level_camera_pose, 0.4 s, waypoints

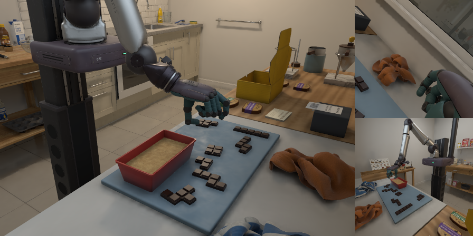R 88 308 673, 32 94 -6, 92 -33 -20, 33, tips 16 14 110, 16 80 110, 6 44 74, -10 40 66, -21 39 59. Base. Camera 450, 0 40 92, 100 -1 0
R522577418532594494592467480033t500500500i500500500m500500500r500500500l500500500 B500500500

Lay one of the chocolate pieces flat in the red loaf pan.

R529603438500600500595500468034t500499500r500501500l501500500
